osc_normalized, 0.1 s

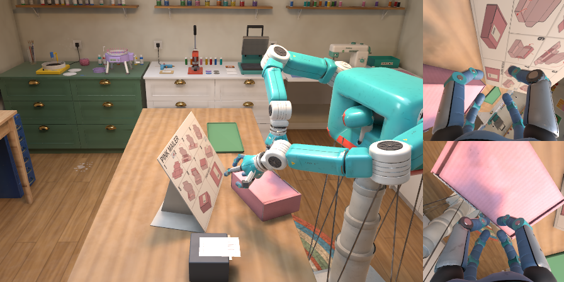R 429 -34 129, 0 1 -100, 16 -99 -1, 22, tips 0 -18 123, 17 0 124, 0 17 123, -18 0 124. L 612 53 158, 37 -67 -65, 93 24 28, 60, tips 0 42 124, 32 0 123, 0 -32 123, -32 0 123. Base. Camera 965 1015 773, -24 -87 -43, -97 26 1

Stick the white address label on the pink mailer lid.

[0.000, 0.000, 0.000, 0.000, 0.000, 0.000, 0.65, 0.000, 0.000, 0.000, 0.000, 0.000, 0.000, 0.000, 0.000, 0.000, 0.000, 0.000, 0.000, 0.025, 0.127, -0.021, 0.149, -0.154, -0.023, 0.31, 0.000, -0.017, 0.000, 0.016, 0.000, 0.000, 0.000, -0.017, 0.000, -0.017, 0.000, 0.000, 0.000, 0.000, 0.000]
